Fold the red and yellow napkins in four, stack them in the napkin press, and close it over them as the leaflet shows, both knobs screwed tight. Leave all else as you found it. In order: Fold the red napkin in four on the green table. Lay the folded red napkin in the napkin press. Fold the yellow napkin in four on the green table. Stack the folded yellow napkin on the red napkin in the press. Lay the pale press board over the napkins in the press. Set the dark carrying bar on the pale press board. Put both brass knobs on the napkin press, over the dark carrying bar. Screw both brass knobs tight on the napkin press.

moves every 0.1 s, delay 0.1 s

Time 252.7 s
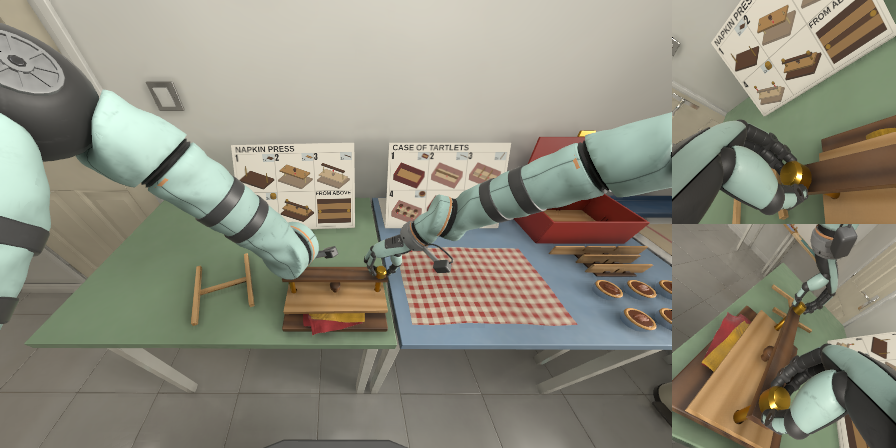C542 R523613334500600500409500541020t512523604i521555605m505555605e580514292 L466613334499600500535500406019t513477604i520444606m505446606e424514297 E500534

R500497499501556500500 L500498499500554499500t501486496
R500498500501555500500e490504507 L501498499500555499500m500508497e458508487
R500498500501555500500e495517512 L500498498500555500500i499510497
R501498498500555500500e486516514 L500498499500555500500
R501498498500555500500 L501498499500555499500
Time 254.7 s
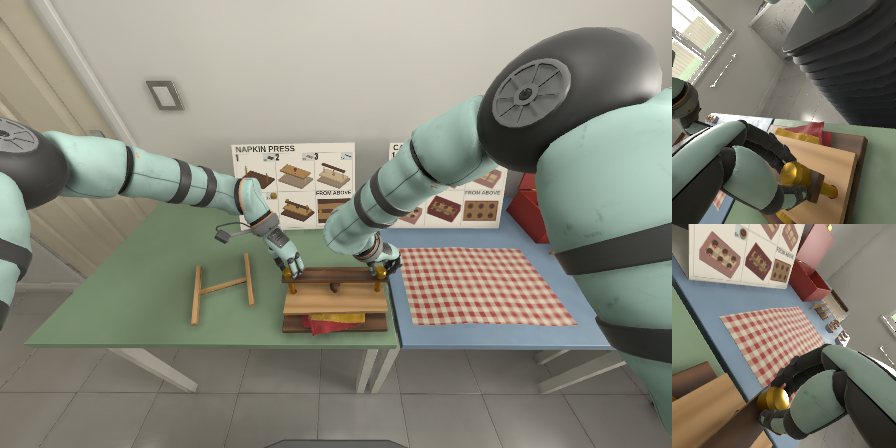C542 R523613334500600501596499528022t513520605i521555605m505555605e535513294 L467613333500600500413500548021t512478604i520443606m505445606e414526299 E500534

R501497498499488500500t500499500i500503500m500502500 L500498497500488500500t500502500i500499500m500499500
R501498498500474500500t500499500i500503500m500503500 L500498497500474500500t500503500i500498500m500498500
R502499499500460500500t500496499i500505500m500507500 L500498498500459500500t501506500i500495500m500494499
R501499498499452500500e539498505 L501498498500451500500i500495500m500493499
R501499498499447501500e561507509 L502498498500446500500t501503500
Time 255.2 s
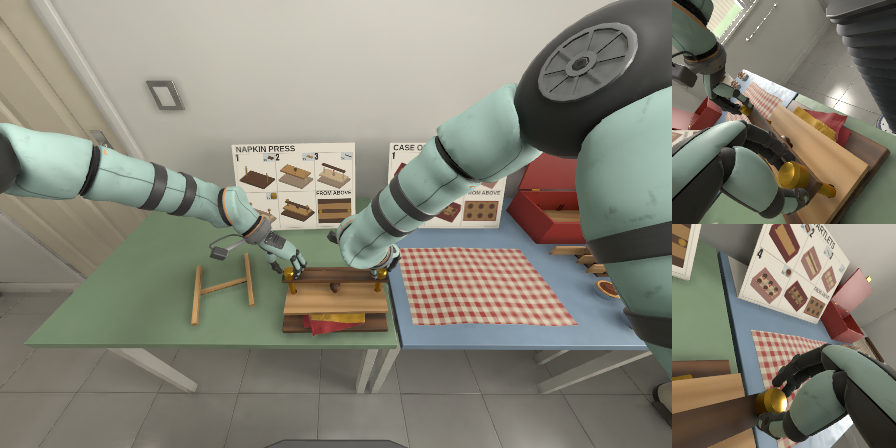C542 R524613334501600500573499569030t513517604i521560605m505560605e541509294 L466613333500600500400500503030t512482604i520439606m505439606e409522295 E500534

R501499499500445501500t500499500i499502500 L503498499500445499500i500499499m500498499
R502499500501446501500 L503498500500445499500m500501500
R501499499500446501500 L501498499500445500500
R501499499500445501500 L500498499501446500500e523493505
R501499499500445501500t500501500 L500499499501446500500e515508510
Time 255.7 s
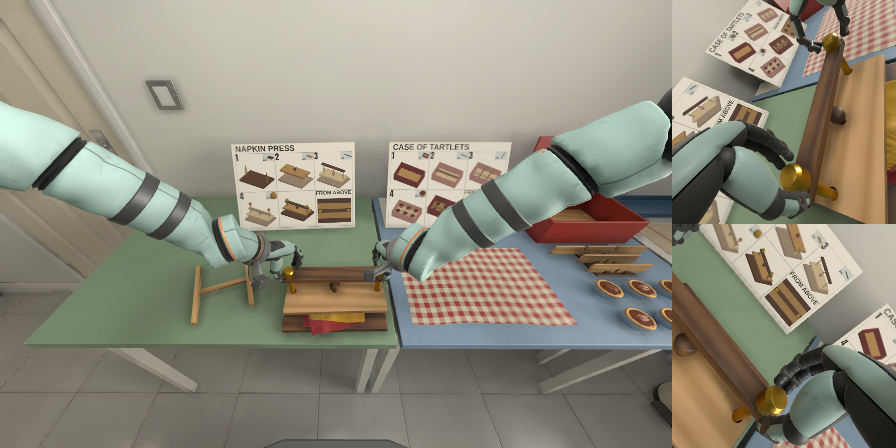C542 R523613334501600500478500598035t513515604i520562605m505562605e572513295 L466613333501600500447501415034t513484604i520437605m505437605e414510291 E500534

R500499499500445501500 L499499499500445501500e512517514
R500499500500445500500 L499500498499445501500e517520516
R500498500500445500500t500502500i500498500m500497500 L500500498499446500500t500498500i500502500m500503500
R500498500499445501500t500504500i500496500m500495500e491511510 L501500498500446500500t500495500i500504500m500505500
R501498499499447501500e497522513 L502498498501447500500m500505500
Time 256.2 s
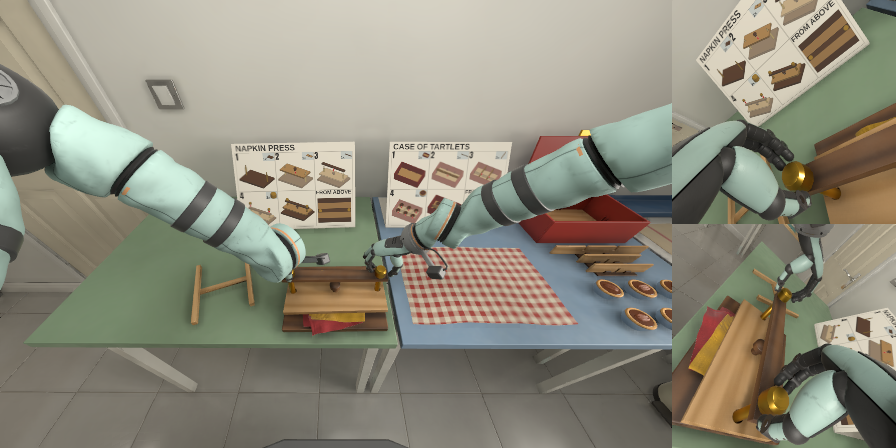C542 R523613334500600501404500529032t513517604i520562605m505561605e579513292 L466613333500600500547500412032t513483604i520438605m505438605e425515297 E500534

R503499498500454500500t500504500i500496500m500495500e497525514 L503498498500453501500t500496500i500504500m500505500e552496498
R502499499500462499500t499503500i500497500m500495500 L502499499499462500500t500501500i500503500m500505500e554493492
R500498499500475499500t499503501i500499501m501500500 L502498500500474499500i500503500m500505500e540495492
R499499498499488500500t500503500i500501500m500500499 L502498500501487499500i500503501m500505500
R500499498500498500500t500504500 L501498499500498500500i500503501m500505500
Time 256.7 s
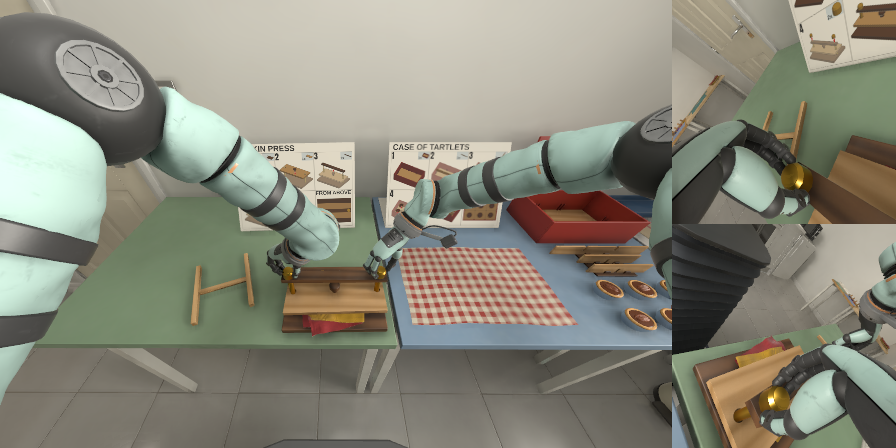C542 R523613334500600500409500459024t513522605i520559606m505559606e574523299 L466613333500600501593500464025t512482604i520444605m505446606e452511295 E500534

R500499499500508500500t500501500i500499500m500499500 L501499498500508500500i500504500m500500499e501499499
R500498499500525500500t500505499i500496499m500496499 L501499499500524500500i500506500m500500499
R500498498500539500500t501508498i499494499m500494499 L501498499500540500500t501496500i500503499m500503499
R499498498500548500500 L501499498500549500500t501490498i499505498m500507498e453501506
R499498499500553500500t501508498i499495499m500494498 L501499498500553500500t501485497i498508497m500510497e426519512
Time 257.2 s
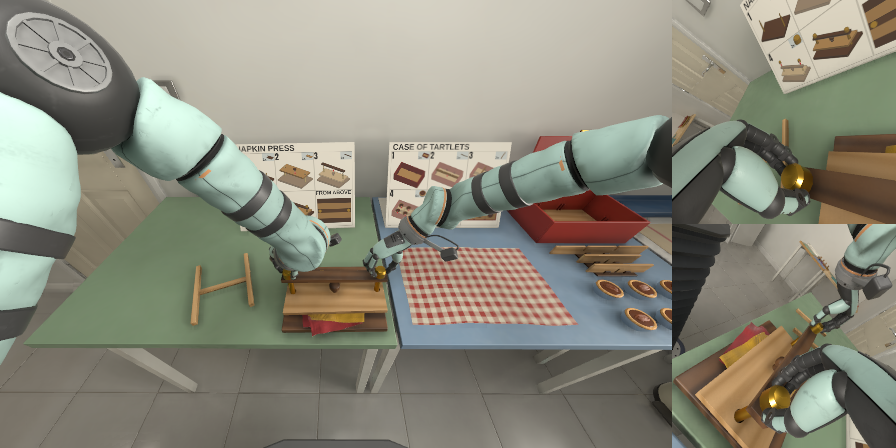C542 R523613334500600500400500502021t512524604i520557605m505558605e578519296 L466613333499600500569501428022t513481604i520445606m505446606e448509294 E500534

R499498500500555500500t502510497m500494498 L500499499500555499500t501485496i498510497m500510496
R499498500501555499500t502512497i500495499m500494498 L499498500500555499500
R500498500501554500500t502515496m500494498 L500498499500555499500
R500498500501554500500t502516495i499494499m500493498e491505507 L500498499500555499500e457508487
R501498500501555499500e493516512 L500498499500555500500
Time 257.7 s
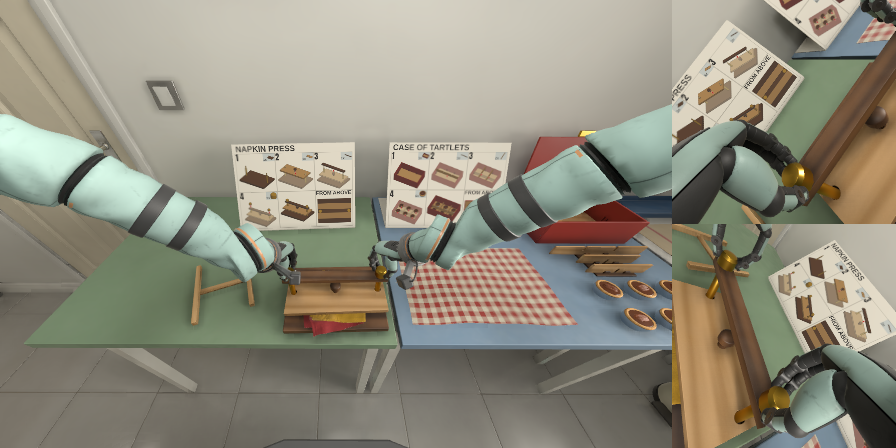C542 R523613334499600500461500592020t513524604i520556605m506557605e577513293 L467613333500600500463500407019t513479604i520446606m506448605e409517293 E500534

R501498499500554499500t502517495i499493498m499491497e483518515 L500498499501555500500
R501498499500554500500t501516495 L500498499500555499500
R502498499500554499500 L499498499500555500500
R502498499500555499500 L499497499500555500500e518507511
R502498499501554499500 L499498499500554500500e505523514
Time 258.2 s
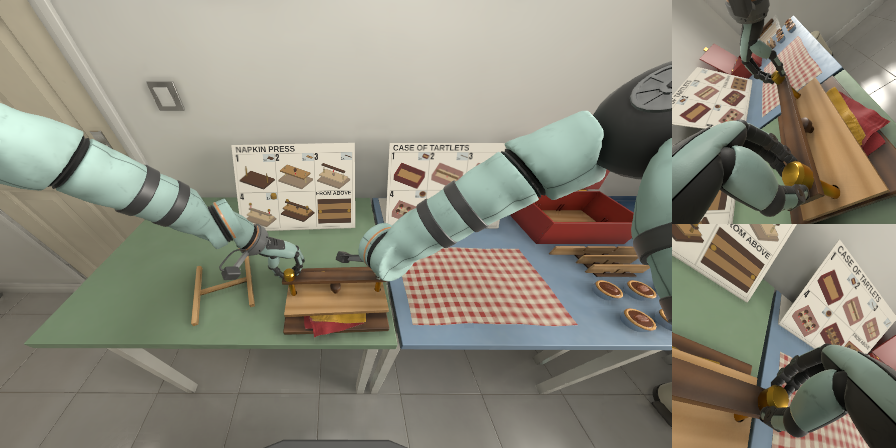C542 R523613334500600499551501586019t514524604i521556605m505556605e564516298 L467613333500600501403501476019t514478604i520445606m506448606e413513292 E500534

R502498498500549499500e447495495 L498498499500549501500t498487496e499529515
R502498498500541499500e446492490 L498498499500541501500e500529512
R502498498501528500500t498517495m500494498e462496491 L497498500500527501500e501522509
R502497499501515500500 L498498500500514501500t500489497i499512496m499512495
R503497499500506500500e494501499 L499498499500506501500
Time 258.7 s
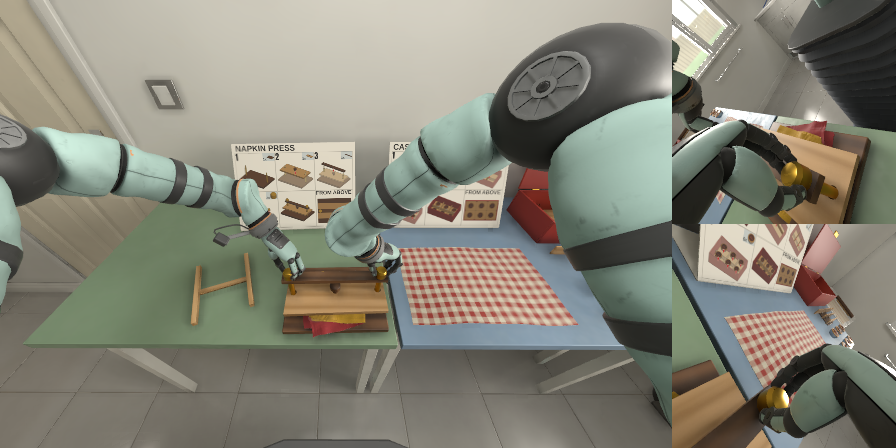C542 R523613333500600500596500527020t513523605i521554605m505555605e536513294 L467613332500600500413500548019t512477604i520444606m505446606e415525299 E500534

R503498500
hold
hold
Rt501514496i499497499m500496498 L498498500501498500500t502491498i499507498m500509497
R503498499500497500500t500505499i500499500m500499500 L498498500501497500500t501497499i500503499m500503499
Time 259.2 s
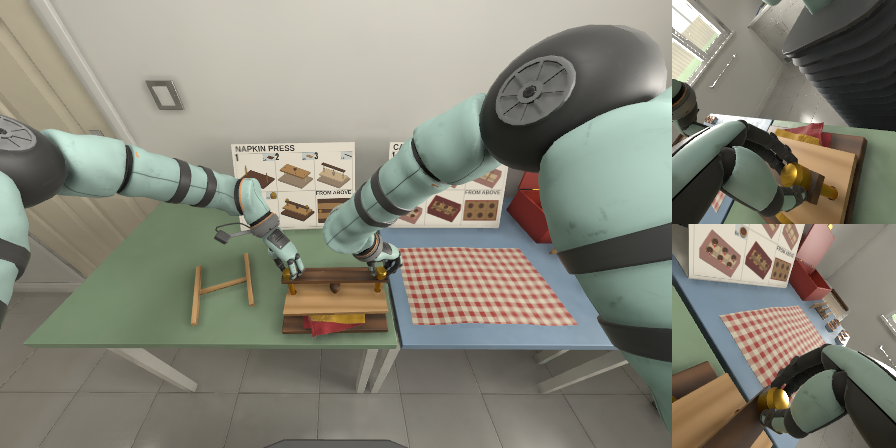C542 R523613333500600500597500526020t512522605i521554605m505555605e535513294 L467613332500600500413500550019t511477604i521445606m505446606e415525299 E500534

R503498499500493500500t500499500i500501500m500501500 L498498499500494500500t500501500i500499500m500499500
R503498499500487500500i500501500m500502500 L498498498500488500500t500502500
R502498499500474500500t499499500i500502500m500503500 L498498498500474501500t500502500i500499500m500499499
R502498499500460500500t499499500i500503500m500503500 L499498499500460501500t500503500i500498500m500499499
R502499498500451500500t498496499i500506500m500506500e539496504 L500498499501451500500t501506500i499494499m500495499
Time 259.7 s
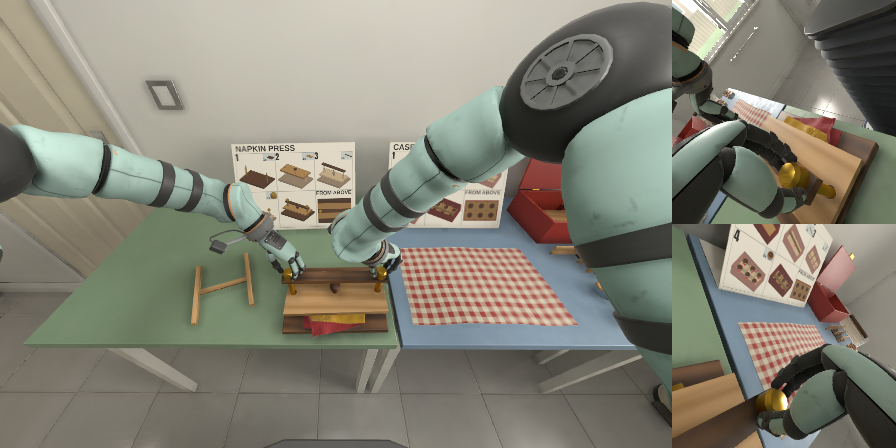C542 R523613333500600500585500553026t514518605i521556605m505558605e538510294 L466613332499600500402499522025t511479604i521442606m505441606e411523296 E500534

R501499498500446501500t499496499e561506509 L501498500501446499500t501505501i499493500m500495499
R501500500500444501500t500497499m500503500 L502498501500444499500t501503501i499496500m500496499
R502500500500444501500t500499500i500502501 L502498500500445500500m500499499
R501499499499444501500t500501500 L500499500500445500500t501500500i500501500
R501498498500444501500 L500499500500445500500m500501500e522494505
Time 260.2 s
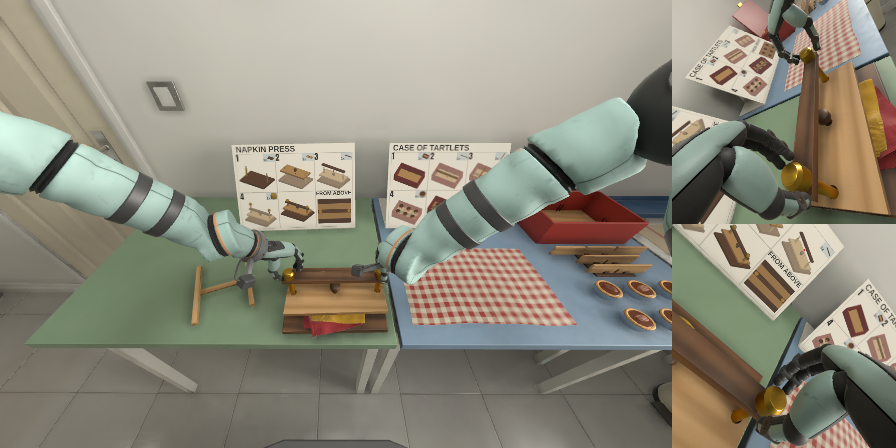C542 R523613334501600500500500600035t512515604i521562605m505562605e566512296 L466613333500600500430500429035t512484605i520436606m505436605e411512291 E500534

R501498498500444501500i499500500 L499499499501444500500e515507510
R500498499500444501500 L498499498500444500500e513518514
R499498499500444501500 L498499498500445500500e517520516
R500499499500444500500t500503500i500496500m500497500 L499500498500445501500t500497500i500504500m500502500
R501498499500444500500t500505500i500494500m500495500e489510510 L500499499500445500500t500495500i500506500m500505500
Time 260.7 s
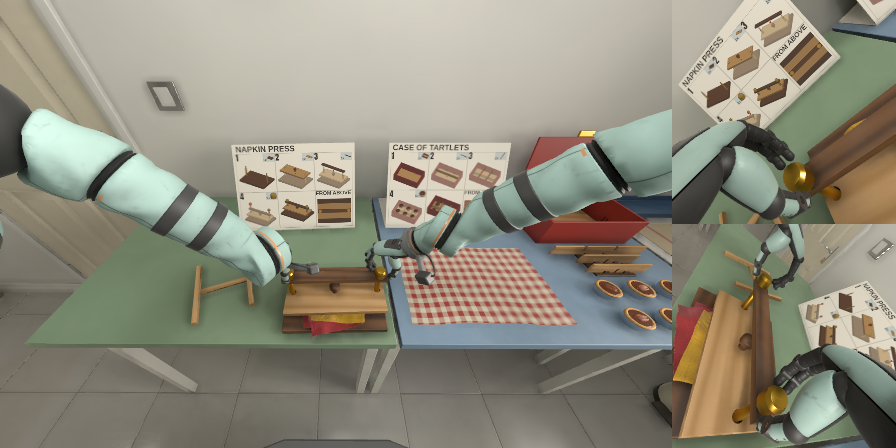C542 R523613334500600500413500550034t513516604i520562606m505562605e580513292 L466613333500600500528500404034t513484604i520437606m505437605e420515296 E500534

R502498498500445501500i500494500e498523513 L502499499500446500500i500506500
R503499497500452500500t500504500i500494500m500495500e500527513 L502499498499453501500t501500500i500507500m500505500e556493497
R503499498500462499500t500504500m500495500 L502498499500462501500t501501500i500507500m500505500e557489490
R501499499499475500500t500504500i500498499m501500500 L502497500501474500500t501501500i500507500m500505500e540494491
R501499498499487500500t500504500 L501498499501486499500i500507500m500505500e521499495
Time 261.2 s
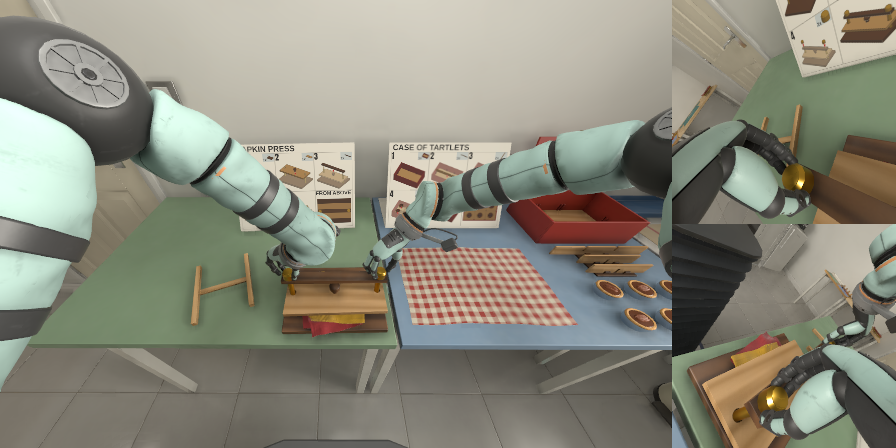C542 R523613334500600500407500462023t513522605i520558606m505558606e575523298 L466613332500600500592501461024t512483605i521447606m505445605e451511295 E500534

R501499498500498500500t500502500i499494499m500497499 L500499499500498500500i499502499m500505500
R501499499501508500500t501507498i499491499m500493498 L501498499500508500500i499501499m500505500
R501499499501524500500t501510497i499490498m499491497 L501498499500524500500t500498500i499502499m500501500
R501499499500540500500t501512496i499490497m500491497 L500499499500539500500t501491498i499509498m500503498
R501498499500549500500t501513496m499491497 L501499498500549500500t501485497i498512497m500505497e453503507
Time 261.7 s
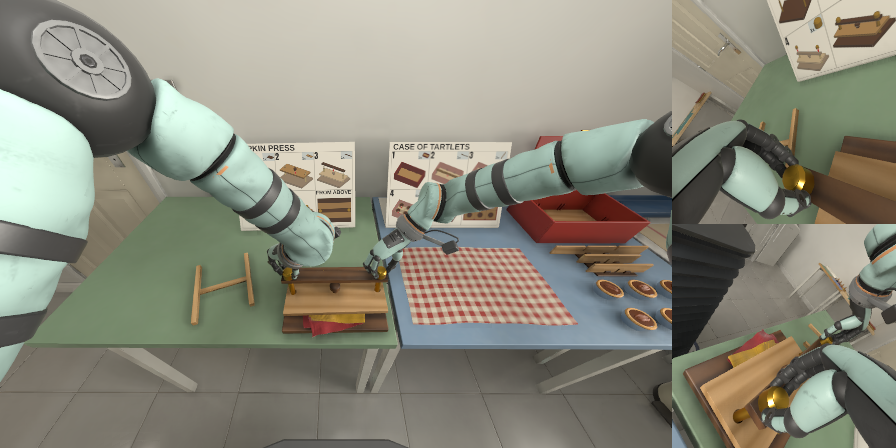C542 R523613333500600500400500492020t513524604i521555606m505557605e579520296 L466613333500600500576500435021t513482605i521448606m505449605e448508294 E500534

R501498500500554500500t502514495i498490497m500490496 L501499498500553500500t501482496i498514496m500507497e427516511
R500498500500556500500 L500498500500554500500e423520505
R500498499500555500500t502515495m500491497 L499498500500555499500
R500498499501554500500i498492498m499492498 L499498499500555499500e445513490
R500498500501554499500e489504507 L499498498500555500500
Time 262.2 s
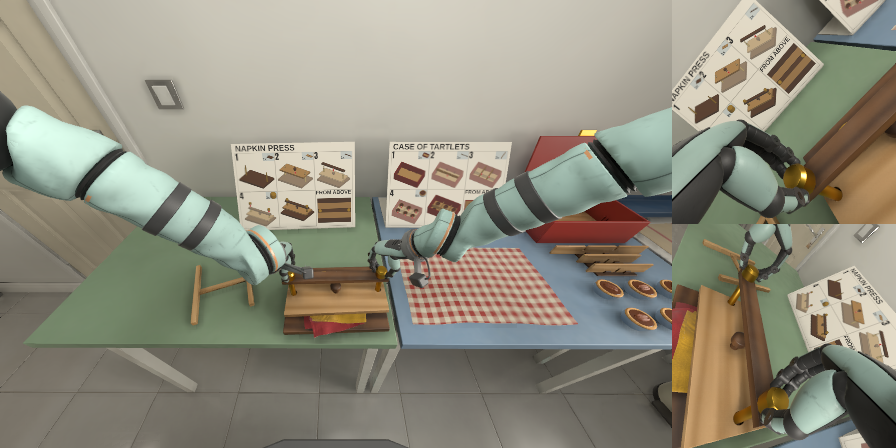C542 R523613333499600500442500582020t513523604i520554605m505556605e578512292 L467613333500600500483500401018t513480605i522449607m506450605e413516294 E500534

R501498499500555499500e494517512 L498499498500555500500
R502498498500555499500e485515514 L499498499500555500500
R502498498500554499500 L498498499500555500500
R502498498500554499500 L498498499500554499500t501485496i496515495
R502498498500555499500 L498498499500554500500e516509512
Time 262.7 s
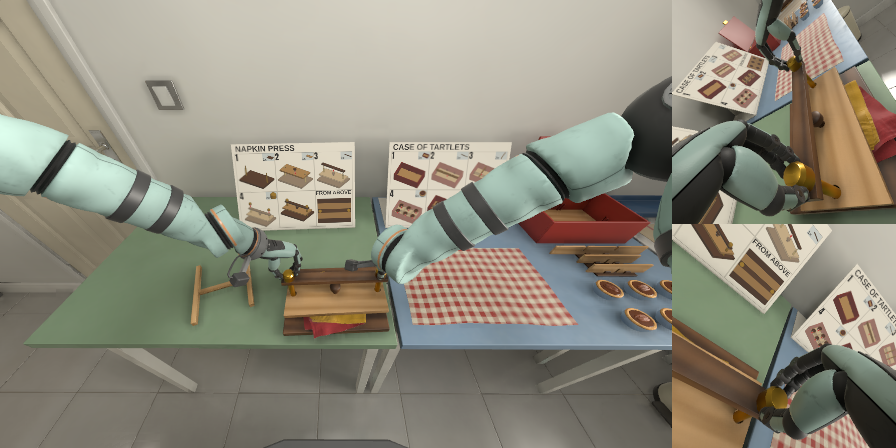C542 R523613333500600500542500591020t516523604i520555606m505555605e563516298 L467613332501600501406501465018t514479605i522447607m506449605e412513292 E500534

R501498499500554499500t498516495m500494497 L498498499500554501500e504523514
R501498499500549499500e447495495 L497498499500549501500e498530515
R502498499500541500500e446492489 L496498500500541501500e499529514
R502497499501528500500t497517495e462496491 L496498500500528501500e501522510
R502497500501515500500 L497498500500515501500e502514506
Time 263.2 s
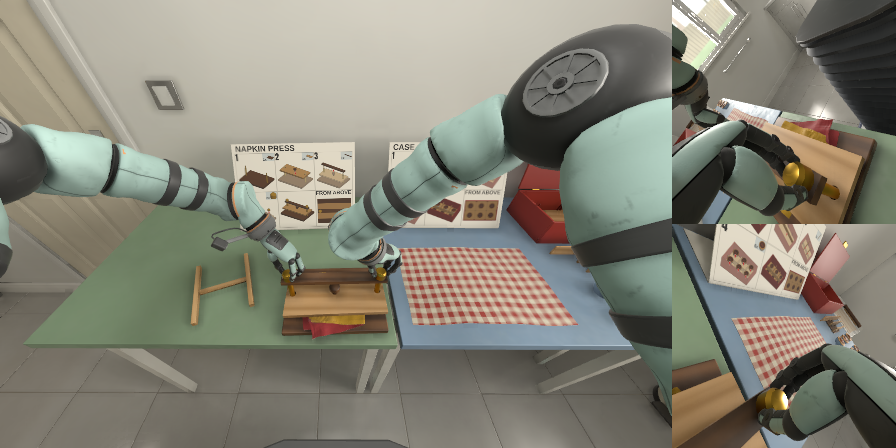C542 R523613333500600500595500531020t514521604i520553605m505554604e537512295 L467613332500600500411500545018t512478604i522446607m506447606e413525298 E500534

R503498500500506500500i499495498m500496499e493502499 Lt503488497i495517494m499509496
hold
L498498500501500500500
hold
Lt505488496i497516494
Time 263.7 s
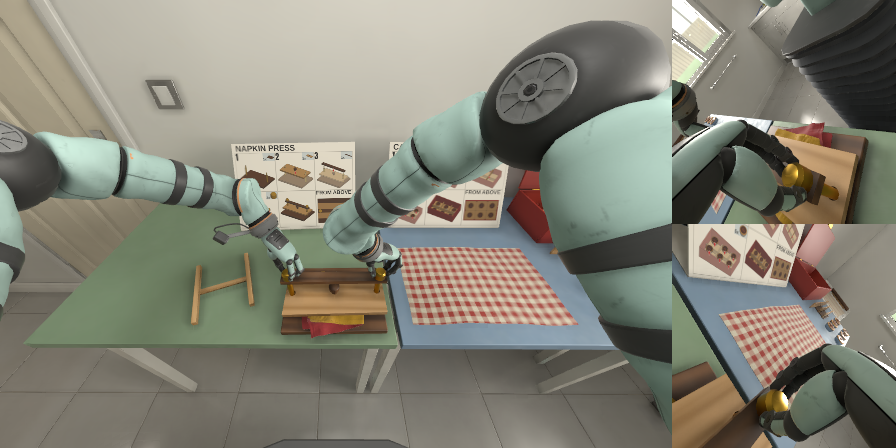C542 R523613333500600500597500526020t512520604i520552605m505554605e535512294 L466613332500600500414500550018t511478604i521446607m505448606e413526298 E500534

Rt500514497i500497499m500497499 Lt504491498i498512496m500507497
R503497501501498500500t500505499i500499500m500499500 L499498500501498501500t501497499i499504499m500502499
R503497500501497500500t500499500i500501500m500501500 L498498500501496501500t500501500i500499500m500499500
R503498499500494500500t500499500i500502500m500502500 L497498500500493500500t500501500m500499500
R502498499500488500500t500499500i500503500m500503500 L497499500500488500500t500502500i499499500m500499500
R501498500500474500500i500503500m500503500 L499500499500474500500t500503500i499499499m500499499
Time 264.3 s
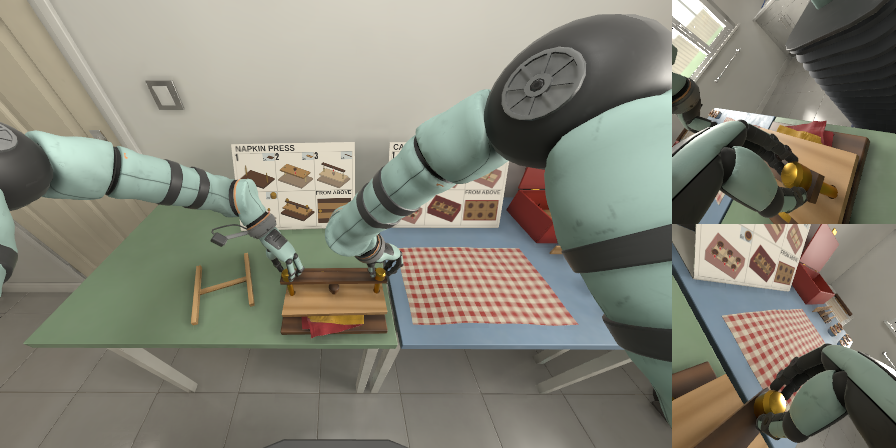C542 R523613333500600500594500535026t513516605i520554605m505555605e536511294 L466613332500600500409500541023t511479604i521443607m504443606e411525297 E500534

R501499500500460500500t499497499i500508500m500506500 L499499499500460500500t500506500i499496499m500496499
R501499499500450500500m500506500e540496505 L500499500500451500500t501507500i499490498m500493499
R501499498500446501500t499499499e570510512 L501498500501446500500t501504501i499492498m501494499
R501499500500445501500t500501500e580520510 L503498500501445500500t501500500i499495498
R502499501500445501500t500502500i500501500 L503499500500445499500i500501500m501500500
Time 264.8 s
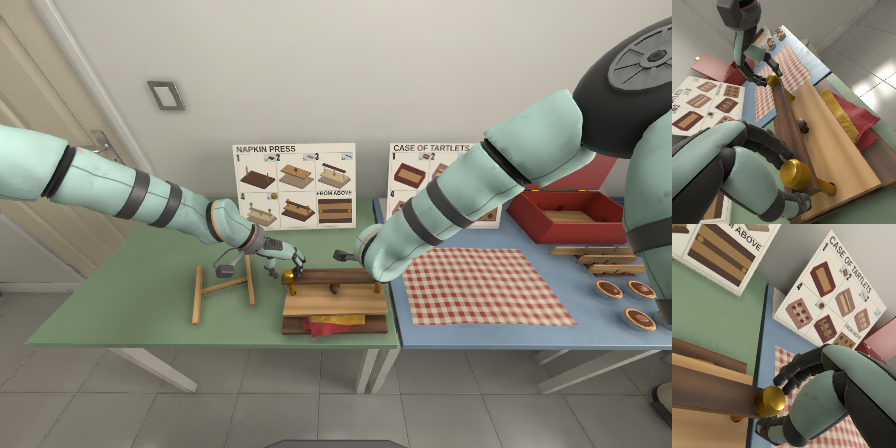C542 R524613333501600499540500592035t513514604i520561605m505562605e554510296 L466614332500600500407500463038t512486605i520434605m505436605e407517292 E500534

R502498501500444501500e560512492 L501498500500445499500i500503500
R500498499500444501500 L499498500501444500500m500502500e524492505
R500498499501444501500 L498498500501444500500i500502500e515506509
R500498500501444501500 L498499498500445500500e513517514
R500499500500445501500 L499500498499446501500e514523517
